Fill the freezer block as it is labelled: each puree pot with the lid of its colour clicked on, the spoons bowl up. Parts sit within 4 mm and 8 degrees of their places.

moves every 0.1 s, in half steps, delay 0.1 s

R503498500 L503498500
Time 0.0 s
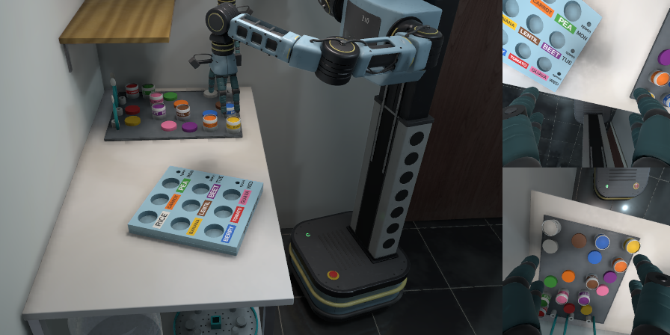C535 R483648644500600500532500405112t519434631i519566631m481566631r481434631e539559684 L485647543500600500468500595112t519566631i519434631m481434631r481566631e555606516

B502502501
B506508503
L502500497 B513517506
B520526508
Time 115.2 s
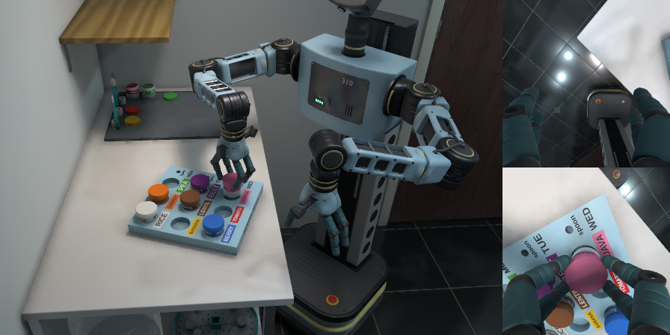C535 R493689507500600500575500434036t519474630i519526630m481529630r481471630e470647579 L542680445500600500426500567112t519566631i519434631m481434631r481566631e614642463

R496500505
hold
hold
hold
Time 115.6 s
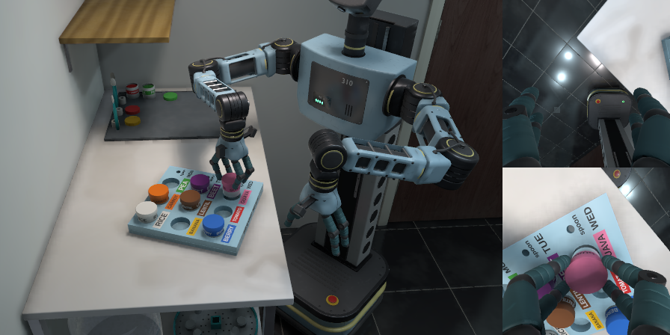C535 R492689508500600500575500434036t519474630i519526630m481529630r481471630e470647580 L542680446500600500426500567112t519566631i519434631m481434631r481566631e614642463

R502504501
R502512501
R500522503
R500526503
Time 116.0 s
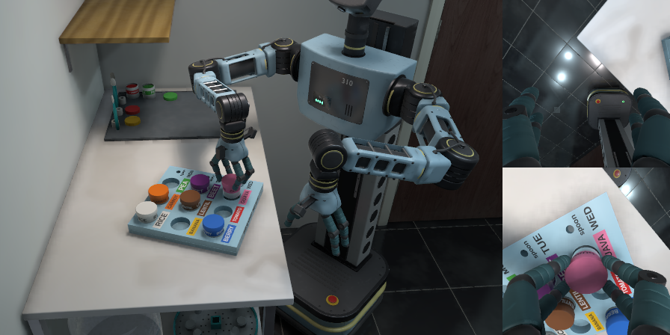C535 R492691508500600500575500434036t519474630i519526630m481529630r481471630e470648580 L542680446500600500426500567112t519566631i519434631m481434631r481566631e614642463

R500526503
R500524503
hold
R500506503
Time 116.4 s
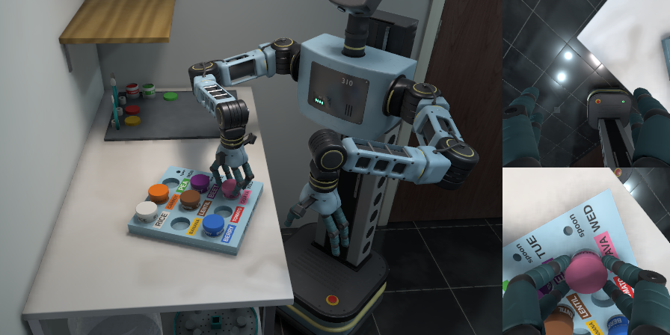C535 R492695508500600501575500434036t519474630i519526630m481529630r481471630e470650580 L542680446500600500426500567112t519566631i519434631m481434631r481566631e614642463

hold
hold
Rt500506499i500490497m500489498r500510498
Rt500501500i500501500m500501500r500501500
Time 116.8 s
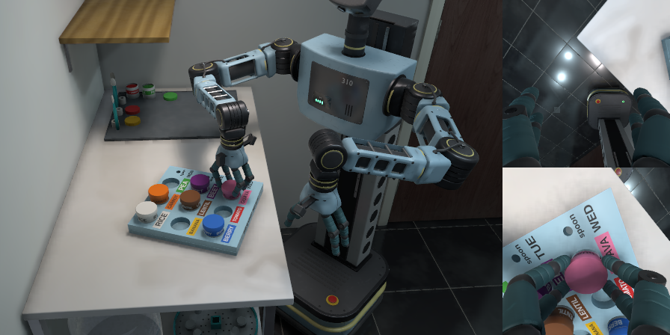C535 R492696508500600500575500434036t519474630i519526630m481529630r481471630e470650580 L542680446500600500426500567112t519566631i519434631m481434631r481566631e614642463

Rt500498500i500502500m500502500r500498500
Rt500496500i500504500m500504500r500496500
Rt500492500i500507500m500506500r500493500
R502500501t499491500i500508500m500507500r500493500
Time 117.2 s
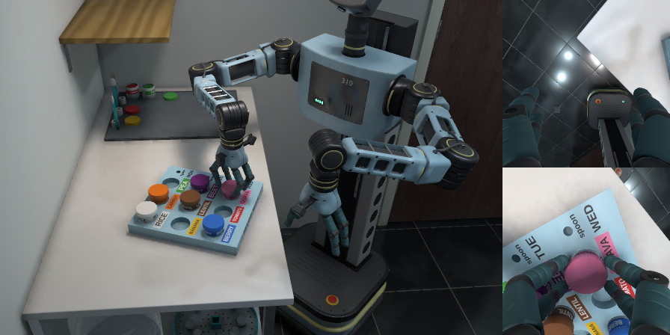C535 R492696508500600500575500434043t519470630i519530631m481532631r481468631e470650580 L542680446500600500426500567112t519566631i519434631m481434631r481566631e614642463

Rt499494500i500506500m500503500r500497500
Rt500498500i500502500
Rt500500501
hold
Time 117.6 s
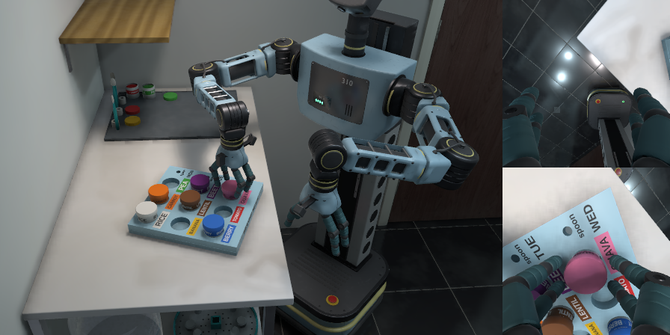C535 R492696508500600500575500434057t519463630i519536631m481536631r481464631e470650580 L542680446500600500426500567112t519566631i519434631m481434631r481566631e614642463

hold
R500486503
R498470506
R494460518499502502500
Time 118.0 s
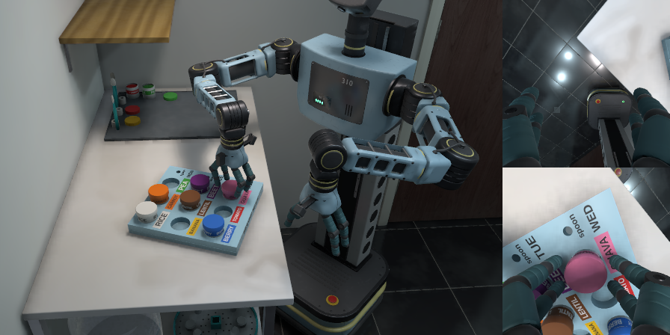C535 R492695508500600500575500434056t519463631i519536631m481536631r481464631e470650580 L542680445500600500426500567112t519566631i519434631m481434631r481566631e614642463

R488462534499504502500
R475474564500506500500
R464488591500510500500
R454498611500512500500
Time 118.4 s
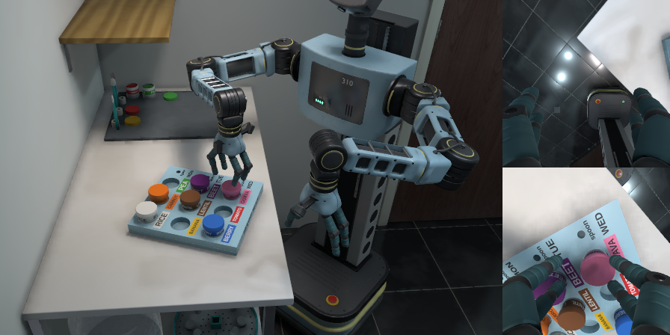C535 R489689514499600500574500432056t519464631i519536631m481536631r481464631e468648585 L542680445500600500426500567112t519566631i519434631m481434631r481566631e614642463

R449502623500514500500
R449502627501514498500
R449504630501514498500
R449504630503514500500
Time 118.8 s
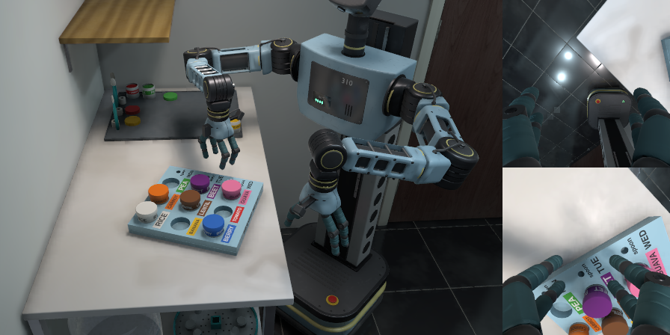C535 R480689535499600499568499427056t519464631i519536631m481536631r481464631e463648605 L541680446500600500426500567112t519566631i519434631m481434631r481566631e614642463

R448502632503514500500
R449502630503514500500
R447502629503514500500
R449504630503514500500
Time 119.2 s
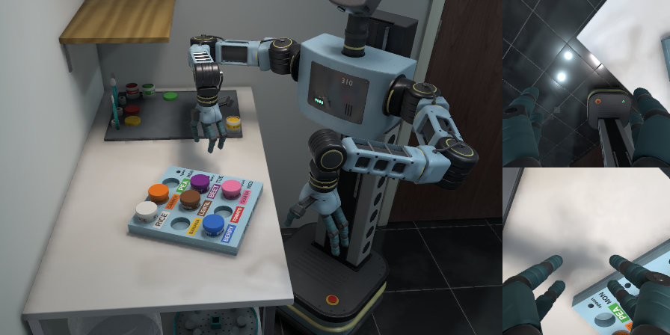C535 R471690556500600499562499421056t519464631i519536631m481536631r481464631e465647630 L541680446500600500426500567112t519566631i519434631m481434631r481566631e614642463

R447502629500514500500
R449502630501514498500
R449502630502514501500e578474599
R450502629503516500500e579480584
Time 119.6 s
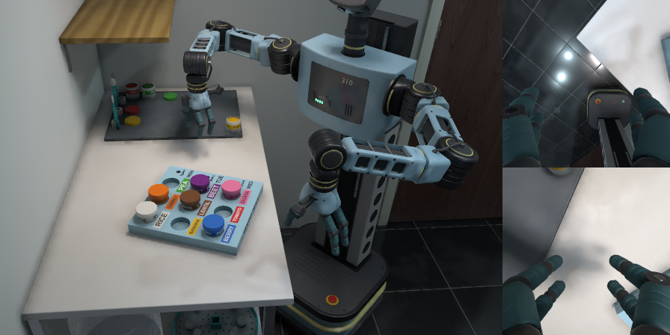C535 R462690578500600499555499416056t519464631i519536631m481536631r481464631e476641652 L541680446500600500426500567112t519566631i519434631m481434631r481566631e614642463

R449502627502516501500
R449502627502514501500
R450502629502514501500
R450502629502514501500
